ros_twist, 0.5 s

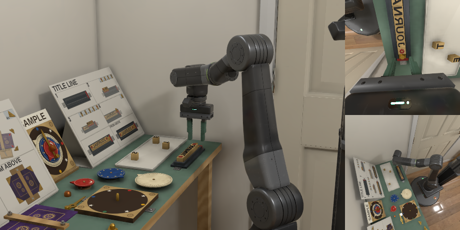R 366 -365 53, 0 0 -100, 100 -10 0, 36. Base. Camera -9 1354 584, 25 -94 -25, -97 -26 0

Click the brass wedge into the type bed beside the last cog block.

twist: {linear: {x: -0.020, y: 0.031, z: 0.063}, angular: {x: -0.57, y: 0.05, z: 0.00}}
gripper: {position: 0.036}
cmd_vel: {linear: {x: 0.000, y: 0.000}, angular: {z: 0.000}}
